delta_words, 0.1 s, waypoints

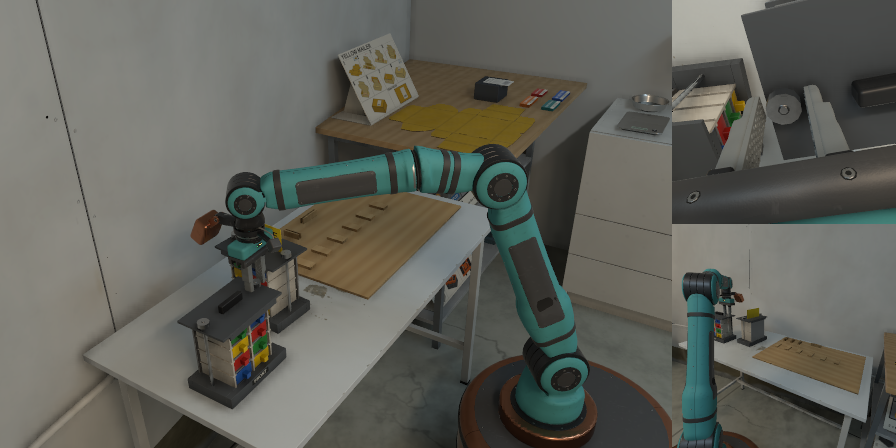R -209 835 1244, 0 100 0, -52 0 -86, 33. Base. Camera 1045, -1 48 88, 100 2 0

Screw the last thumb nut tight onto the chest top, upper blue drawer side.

R right 0 ccw 44 B499501500
